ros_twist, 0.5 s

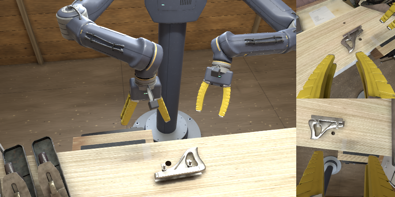R 735 -179 162, 16 -2 -99, 10 -99 4, 110. L 692 49 136, 66 -27 -70, -38 -93 -1, 58. Camera 1345 -196 880, -70 3 -71, 5 100 -1

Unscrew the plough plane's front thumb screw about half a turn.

right_twist: {linear: {x: -0.009, y: -0.004, z: 0.004}, angular: {x: 0.00, y: 0.00, z: 0.00}}
right_gripper: {position: 0.110}
left_twist: {linear: {x: -0.008, y: 0.006, z: 0.006}, angular: {x: 0.01, y: -0.01, z: 0.00}}
left_gripper: {position: 0.110}
